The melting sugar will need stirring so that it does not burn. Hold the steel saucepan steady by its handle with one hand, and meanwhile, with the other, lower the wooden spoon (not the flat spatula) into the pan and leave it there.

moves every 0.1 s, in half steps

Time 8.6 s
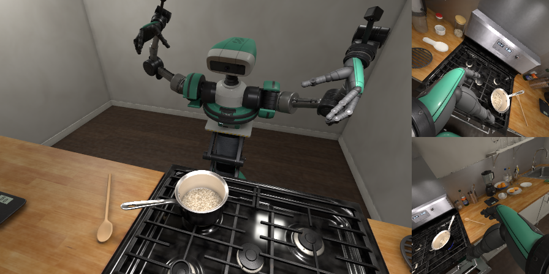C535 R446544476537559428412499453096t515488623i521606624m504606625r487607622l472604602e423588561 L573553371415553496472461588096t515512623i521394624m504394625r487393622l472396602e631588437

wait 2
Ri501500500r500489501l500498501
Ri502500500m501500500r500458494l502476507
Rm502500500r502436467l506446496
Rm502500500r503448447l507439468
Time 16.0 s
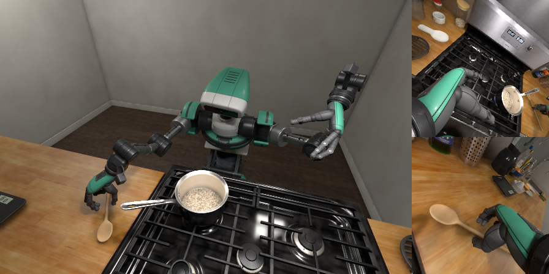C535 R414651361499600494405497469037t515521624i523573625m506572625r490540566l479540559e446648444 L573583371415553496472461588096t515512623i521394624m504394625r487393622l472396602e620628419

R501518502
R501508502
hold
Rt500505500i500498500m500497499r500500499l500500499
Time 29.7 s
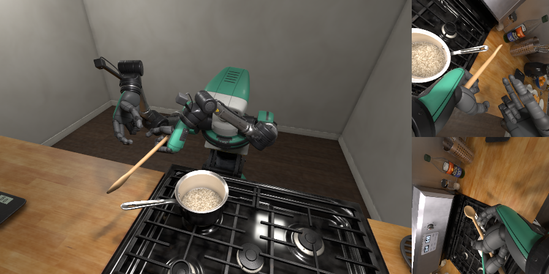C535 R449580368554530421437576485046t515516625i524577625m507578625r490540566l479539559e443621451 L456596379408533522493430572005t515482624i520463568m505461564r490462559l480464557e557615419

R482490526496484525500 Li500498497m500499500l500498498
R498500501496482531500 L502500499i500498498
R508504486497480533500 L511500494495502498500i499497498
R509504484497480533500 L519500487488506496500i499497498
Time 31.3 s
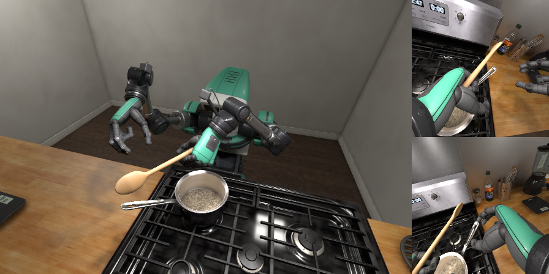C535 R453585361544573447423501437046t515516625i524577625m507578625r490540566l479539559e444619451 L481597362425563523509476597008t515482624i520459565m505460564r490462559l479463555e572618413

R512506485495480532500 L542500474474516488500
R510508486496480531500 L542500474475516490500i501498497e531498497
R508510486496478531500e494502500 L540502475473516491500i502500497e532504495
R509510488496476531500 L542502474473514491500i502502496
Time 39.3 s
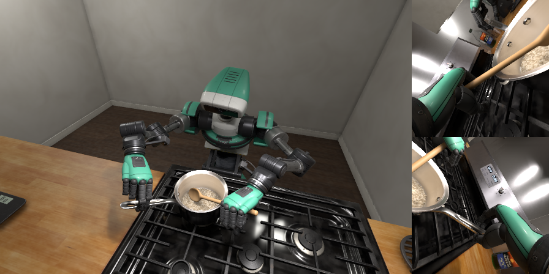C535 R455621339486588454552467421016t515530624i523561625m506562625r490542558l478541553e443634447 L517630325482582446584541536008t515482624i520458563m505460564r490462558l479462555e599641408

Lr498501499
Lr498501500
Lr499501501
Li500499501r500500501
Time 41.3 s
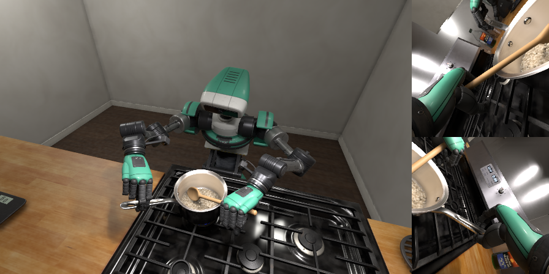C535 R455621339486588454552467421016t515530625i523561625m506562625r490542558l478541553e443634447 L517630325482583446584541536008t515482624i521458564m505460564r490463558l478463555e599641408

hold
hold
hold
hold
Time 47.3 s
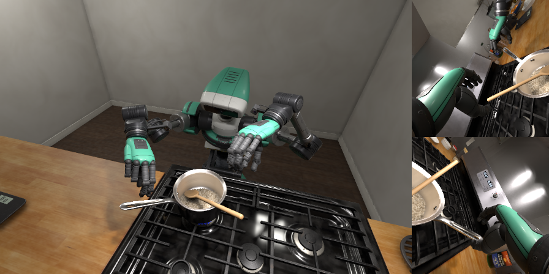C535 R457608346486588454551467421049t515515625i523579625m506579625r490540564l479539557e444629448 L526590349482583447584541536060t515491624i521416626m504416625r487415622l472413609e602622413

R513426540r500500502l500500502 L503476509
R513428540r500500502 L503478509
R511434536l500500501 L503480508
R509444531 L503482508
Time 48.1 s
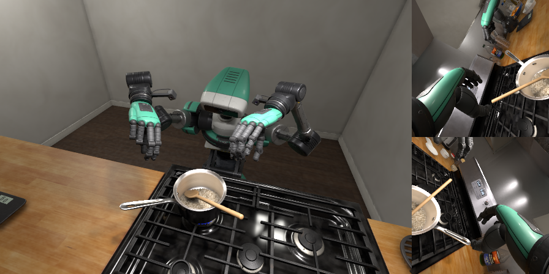C535 R461588357486588454551467421050t515514625i523579625m506579625r490540566l479539560e448615451 L527584352482582446584541536060t515491624i521416626m504416625r487415622l472413609e600618414

R498498501
hold
R501498502
hold
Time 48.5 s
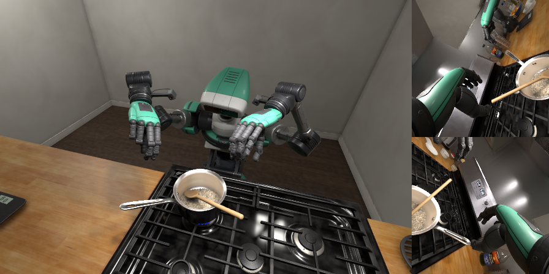C535 R461588357486588454551467421050t515514625i523579625m506579625r490540566l479539560e448615451 L527584352482582446584541536060t515491624i521416626m504416625r487415622l472413609e600618414

hold
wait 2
R500500500
hold
hold
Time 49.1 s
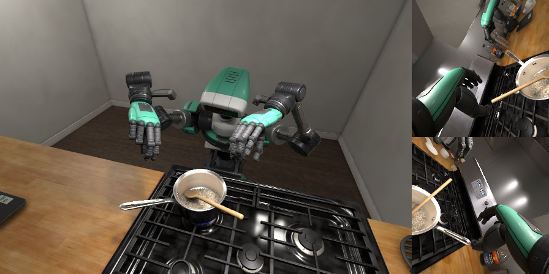C535 R460588356486588454551467421050t515514625i523579625m506579625r490540566l479539560e448616451 L527584352482582446584541536060t515491624i521416626m504416625r487415622l472413609e600618414

hold
R500498500
hold
hold
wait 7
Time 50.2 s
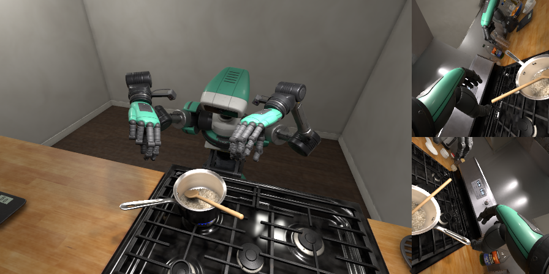C535 R460588356486588454551467421050t515514625i523579625m506579625r490540566l479539560e448615451 L527584352482582446584541536060t515491624i521416626m504416625r487415622l472413609e600618414

hold
hold
hold
hold
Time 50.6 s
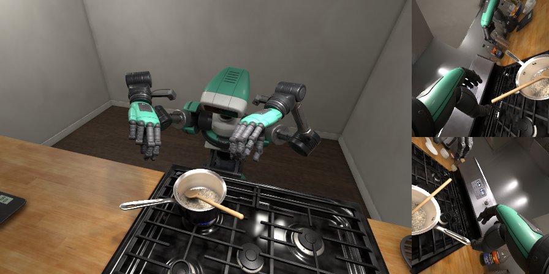C535 R460588356486588454551467421050t515514625i523579625m506579625r490540566l479539560e448615451 L527584352482582446584541536060t515491624i521416626m504416625r487415622l472413609e600618414

hold
hold
hold
hold
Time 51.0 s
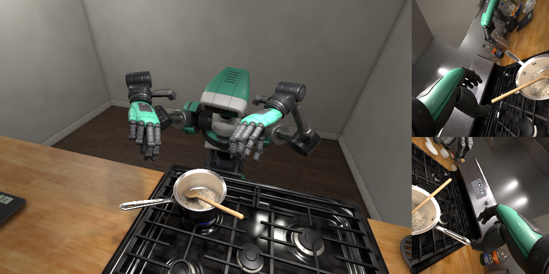C535 R460588356486588454551467421050t515514625i523579625m506579625r490540566l479539560e448615451 L527584352482582446584541536060t515491624i521416626m504416625r487415622l472413609e600618414

done
